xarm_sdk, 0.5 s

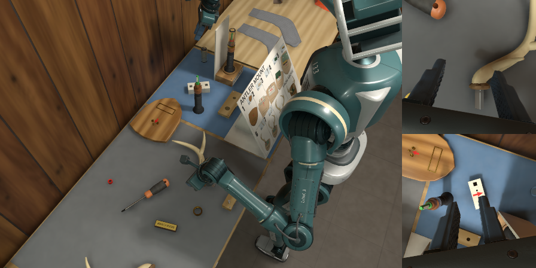R 615 -38 325, 28 22 -93, 61 -79 0, 25. L 333 381 101, 46 -13 -88, -7 -99 10, 58. Base. Camera -32 837 1187, 34 -47 -82, -82 -58 -1
right.set_servo_cartesian([614.9, -38.0, 324.5, -179.8, -20.9, 37.3])
right.set_gripper_position(191)
left.set_servo_cartesian([332.9, 380.5, 101.3, 173.3, -28.0, -1.1])
left.set_gripper_position(445)
base.move(0.0, 0.0, 0.0)

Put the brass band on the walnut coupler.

right.set_servo_cartesian([616.2, -39.9, 326.2, -179.8, -21.0, 37.3])
left.set_servo_cartesian([264.5, 445.5, 63.1, 179.8, -21.5, 13.1])
base.move(-0.2, 0.1, 0.0)
